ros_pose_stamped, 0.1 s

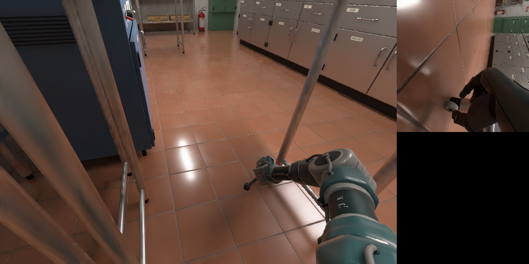R 518 -630 45, -14 -72 -68, 98 -20 1, 14, tips 15 27 124, 16 67 125, 6 44 74, -10 40 66, -22 39 60. Base. Head -26 37. Camera 130 -41 759, 72 -34 -61, -43 -90 0
pose: {position: {x: 0.5177, y: -0.6304, z: 0.0451}, orientation: {x: 0.712, y: 0.578, z: -0.305, w: 0.257}}
gripper: {position: 0.0139}
thumb: {thumb_x: 0.0152, thumb_y: 0.0268, thumb_z: 0.1243}
index: {index_x: 0.0155, index_y: 0.0673, index_z: 0.1253}
middle: {middle_x: 0.0064, middle_y: 0.0440, middle_z: 0.0741}
ring: {ring_x: -0.0098, ring_y: 0.0400, ring_z: 0.0661}
little: {little_x: -0.0217, little_y: 0.0390, little_z: 0.0597}
base: {forward: 0.0000, left: 0.0000, turn_left: 0.000}
head: {pan: -0.450, tilt: 0.649}

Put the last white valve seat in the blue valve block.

pose: {position: {x: 0.5160, y: -0.6347, z: 0.0424}, orientation: {x: 0.711, y: 0.578, z: -0.305, w: 0.258}}
gripper: {position: 0.0138}
thumb: {thumb_x: 0.0153, thumb_y: 0.0260, thumb_z: 0.1244}
index: {index_x: 0.0153, index_y: 0.0667, index_z: 0.1254}
middle: {middle_x: 0.0056, middle_y: 0.0439, middle_z: 0.0742}
ring: {ring_x: -0.0098, ring_y: 0.0400, ring_z: 0.0654}
little: {little_x: -0.0213, little_y: 0.0391, little_z: 0.0590}
head: {pan: -0.447, tilt: 0.650}
